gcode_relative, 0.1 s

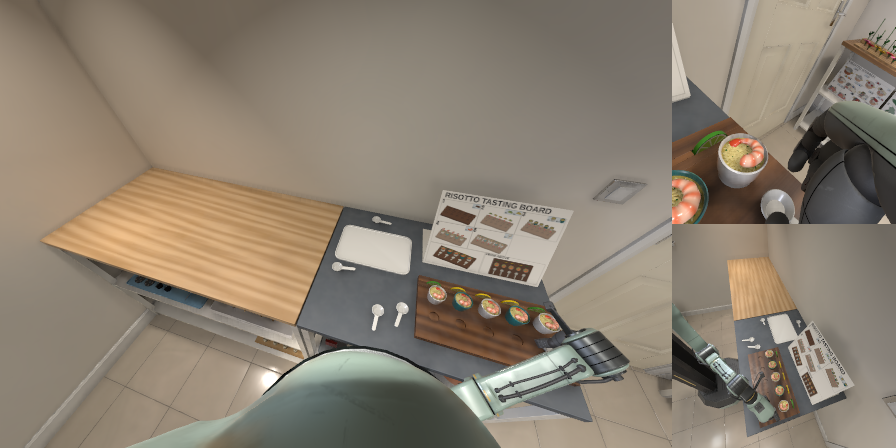R 464 -549 71, 22 3 -97, 32 -95 5, 29, tips 22 24 129, 22 90 130, 8 53 89, -13 49 80. Base. Camera 107 20 787, 66 18 -73, 26 -96 0

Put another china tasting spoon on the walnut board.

G91 G1 X5.3 Y21.2 Z5.3 A0.1 B0.0 C0.6 S28.5
